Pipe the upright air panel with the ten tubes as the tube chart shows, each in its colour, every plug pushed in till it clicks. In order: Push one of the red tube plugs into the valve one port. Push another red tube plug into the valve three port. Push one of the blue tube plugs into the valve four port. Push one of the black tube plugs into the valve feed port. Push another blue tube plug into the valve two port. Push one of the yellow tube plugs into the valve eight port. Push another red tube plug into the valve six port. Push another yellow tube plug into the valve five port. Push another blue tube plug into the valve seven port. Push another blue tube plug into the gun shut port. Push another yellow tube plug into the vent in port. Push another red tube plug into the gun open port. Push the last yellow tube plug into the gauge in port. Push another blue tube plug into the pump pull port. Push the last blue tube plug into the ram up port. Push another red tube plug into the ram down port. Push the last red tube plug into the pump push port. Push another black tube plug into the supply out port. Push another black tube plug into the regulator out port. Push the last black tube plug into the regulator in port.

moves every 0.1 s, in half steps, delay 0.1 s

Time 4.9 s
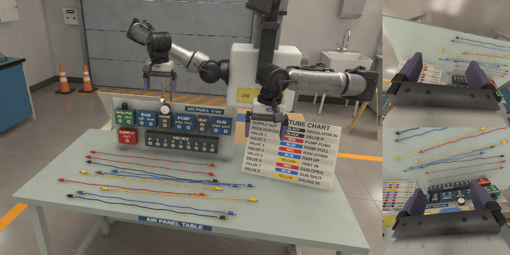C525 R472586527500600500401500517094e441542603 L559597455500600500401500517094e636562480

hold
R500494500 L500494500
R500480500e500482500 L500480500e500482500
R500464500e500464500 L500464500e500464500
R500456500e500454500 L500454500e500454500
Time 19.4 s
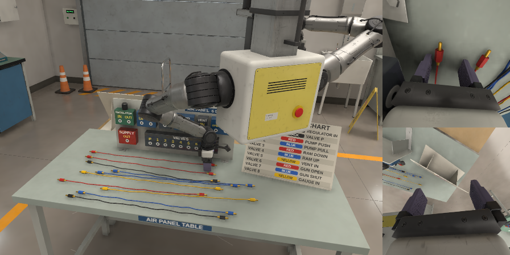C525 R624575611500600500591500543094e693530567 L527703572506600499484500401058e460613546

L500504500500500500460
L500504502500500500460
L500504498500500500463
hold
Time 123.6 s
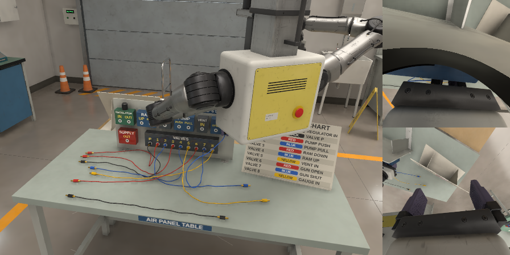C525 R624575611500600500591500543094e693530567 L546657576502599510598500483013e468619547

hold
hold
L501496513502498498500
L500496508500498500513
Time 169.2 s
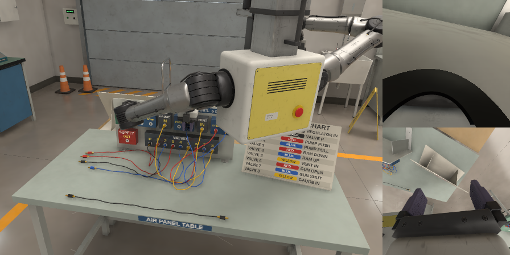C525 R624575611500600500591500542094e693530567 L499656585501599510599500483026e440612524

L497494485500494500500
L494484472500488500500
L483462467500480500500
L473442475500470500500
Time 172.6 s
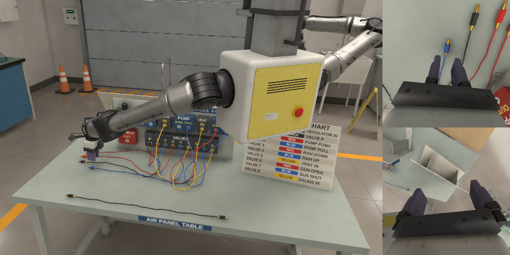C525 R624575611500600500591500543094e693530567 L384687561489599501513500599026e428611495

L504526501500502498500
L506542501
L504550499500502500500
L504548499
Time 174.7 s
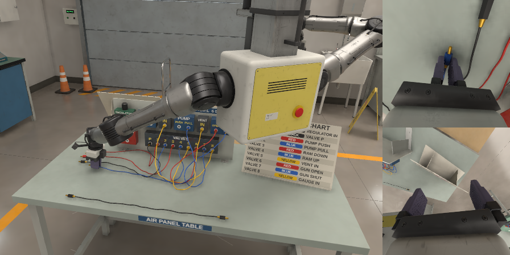C525 R624575611500600500591500543094e693530567 L386698561490599502523500597013e432617500

L528446512500536498500
L535450516500536500500
L544456516498536500500
L547458519500536498500
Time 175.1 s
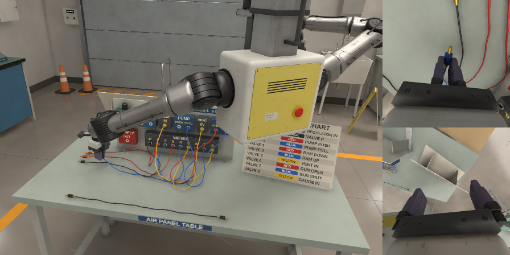C525 R624575611500600500591500543094e693530567 L392687564491599505547500588013e427611493

L547460519500536498500
L547464519500536500500
L547464519500536500500
L547464519500536500500
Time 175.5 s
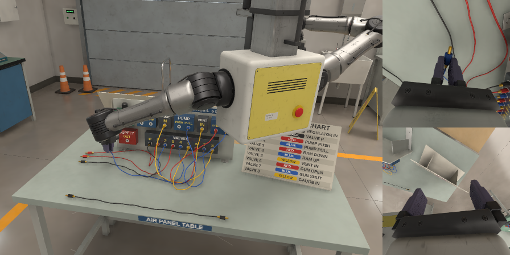C525 R624575611500600500591500543094e693530567 L403678568493599507570500572013e425607489

L547464519498536500500
L547466519498536498500
L547466519500534498500
L547464517500534500500
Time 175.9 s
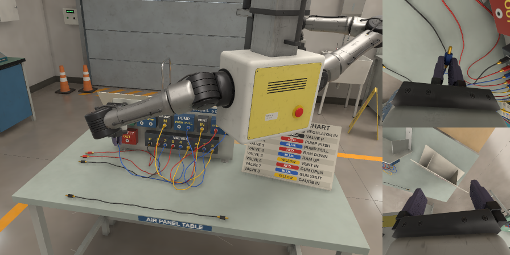C525 R624575611500600500591500543094e693530567 L413670572495600508586500550013e424605489

L547464517500536500500
L547464519500536498500
L549464521500536498500
L548464523500536500500e498486520
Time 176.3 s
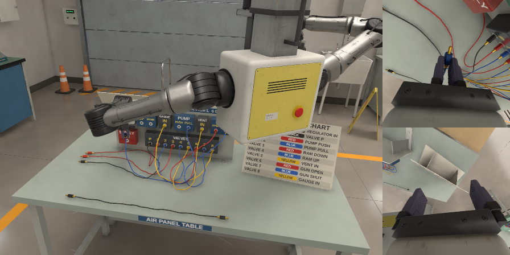C525 R624575611500600500591500543094e693530567 L423662576498600509597500525013e423603490

L547470527500536500500
L542474532500534500500
L536484539500534500500
L527494543500530500500
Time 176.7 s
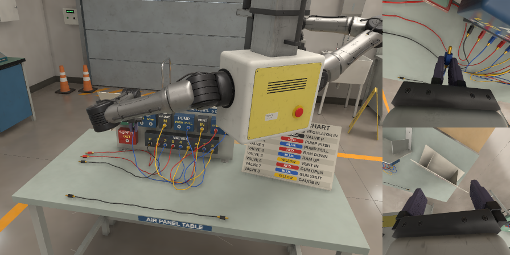C525 R624575611500600500591500543094e693530567 L433656582500600510600500499013e424601495

L516502536500522500500
L508504526500516500500
L503504513
hold
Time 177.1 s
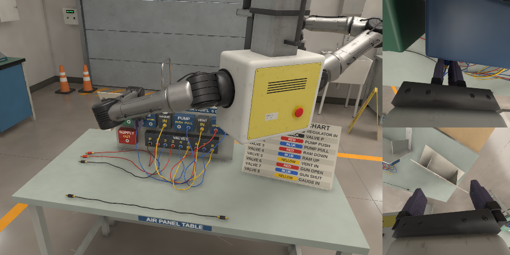C525 R624575611500600500591500543094e693530567 L437656589502600509599500483013e426602504

hold
L500500502
L501500506
L502500509
L502500511
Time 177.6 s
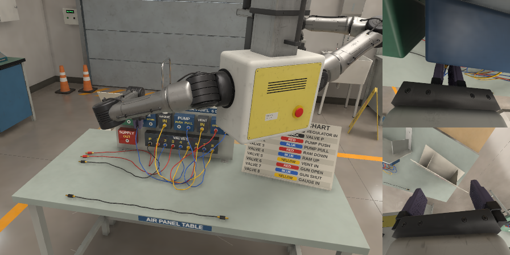C525 R624575611500600500591500543094e693530567 L437657590502600509599500483013e426603504

L502500511
L502498511
L499496512502500500500
L501496515
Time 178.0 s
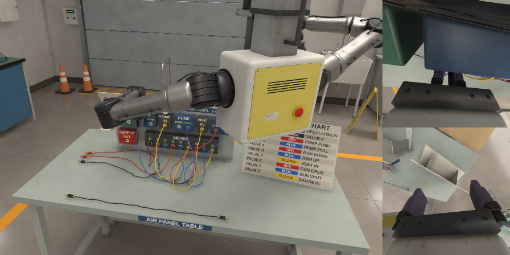C525 R624575611500600500590500543094e693530567 L437657591502600509599500483013e427603506

L502496517
L502494519504500499500
L502494519
L503494523506500499500
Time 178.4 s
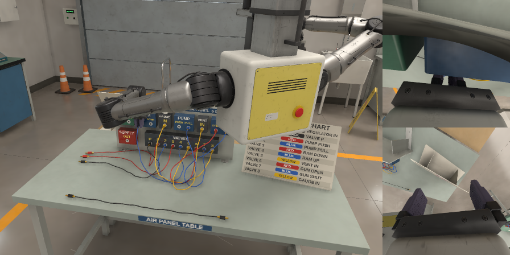C525 R624575611500600500590500543094e693530567 L437657593502600509598499483013e428603508

L502494527
L503494525508500500500
L503494523
hold
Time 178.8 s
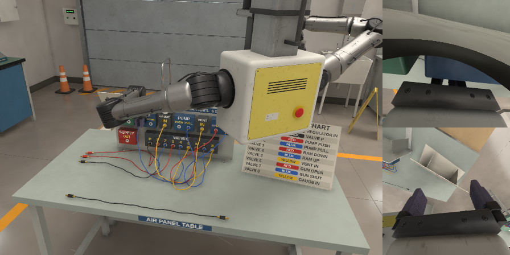C525 R624575611500600500590500543094e693530567 L437657594502599510598499483013e428603509

hold
hold
L501494515502498500500
L500496508498498502513
L500496508
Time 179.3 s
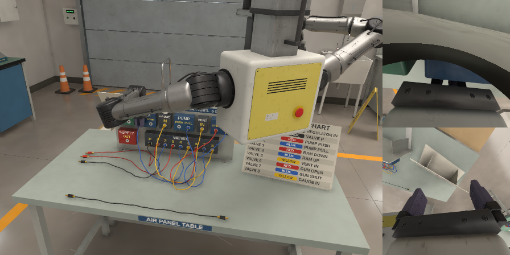C525 R624575611500600500591500543094e693530567 L437657594502600509599500483013e428603509

hold
hold
hold
hold
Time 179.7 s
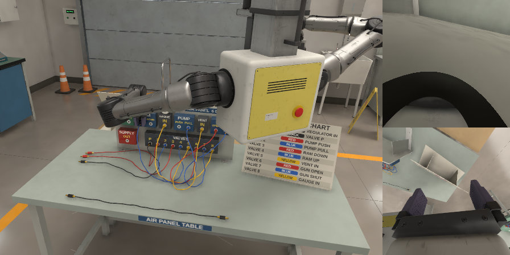C525 R624575611500600500591500542094e693530567 L438656596502600509599500483026e428603510

L499500496
L497494485500494500500
L492486470500488500500
L483470457500478500500
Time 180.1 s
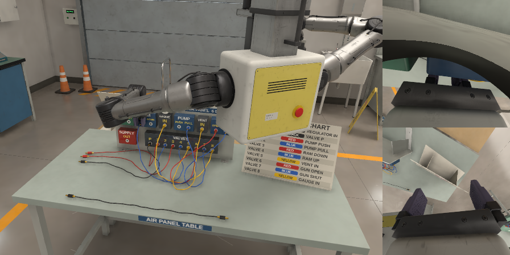C525 R624575611500600500591500543094e693530567 L437655592501600510599500488026e427602507

L474454451500468500500
L469444456500464500500
L466444462500462500500
L464446469500462500500
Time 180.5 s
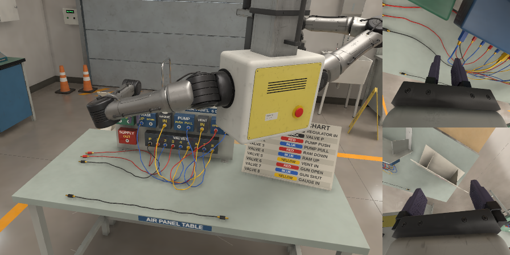C525 R624575611500600500591500543094e693530567 L431645583499600510599500510026e423599499

L461448473498462500500
L457454472500462500500e488470473
L454462469500462500500
L448472466500462500500
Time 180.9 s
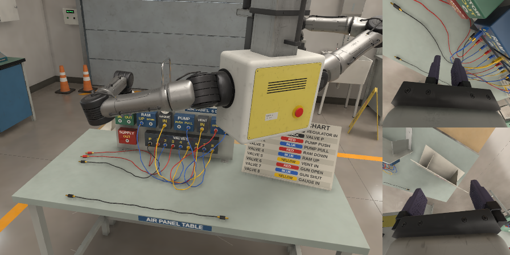C525 R624575611500600500591500543094e693530567 L422634577496599509592500538026e421593492

L444478465500462500500
L440486464500462500500
L439492462500462500500
L439498460500462500500
